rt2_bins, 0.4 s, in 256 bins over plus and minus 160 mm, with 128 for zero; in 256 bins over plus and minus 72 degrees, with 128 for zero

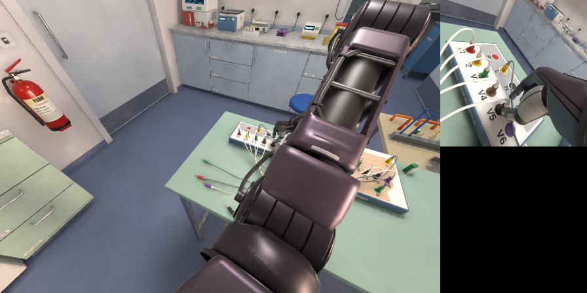R 166 -605 929, 11 8 -99, 63 -78 1, 8, tips 13 25 104, 13 55 105, 6 37 62, -8 34 55, -18 33 50. Base. Head -56 48. Camera 93 -70 1413, 37 -56 -74, -83 -55 0

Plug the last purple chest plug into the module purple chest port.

0 124 126 138 128 128 128 230 128 128 128 128 128 128 128 128 128 128 128 128 128 128 128 128 128 128 128 128
